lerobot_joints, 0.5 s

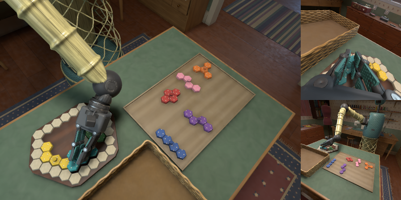R joints 116 32 18 81 65 65 129, 889 -611 79, 29 -81 -52, -94 -33 0, 13. Torso joints 604. Camera 1124 -614 676, -31 43 -85, 74 67 7
{"j1.pos": 116.0, "j2.pos": 32.1, "j3.pos": 17.9, "j4.pos": 81.3, "j5.pos": 64.6, "j6.pos": 65.1, "j7.pos": 129.3, "grip.pos": 11, "t1.pos": 604.2}

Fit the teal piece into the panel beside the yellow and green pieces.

{"j1.pos": 114.8, "j2.pos": 31.9, "j3.pos": 18.1, "j4.pos": 80.7, "j5.pos": 64.2, "j6.pos": 64.9, "j7.pos": 130.1, "grip.pos": 7, "t1.pos": 604.2}
